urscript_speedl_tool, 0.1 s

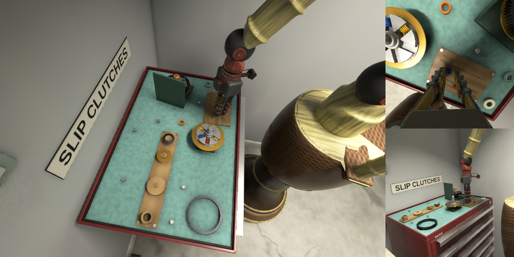R 150 569 441, 0 100 -1, -31 1 95, 22. Camera 609, 7 85 52, 100 -8 0

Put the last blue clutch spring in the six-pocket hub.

speedl(in_tool([0.002, -0.002, 0.029, 0.00, 0.00, 0.00]), a=5)
rq_move(212)
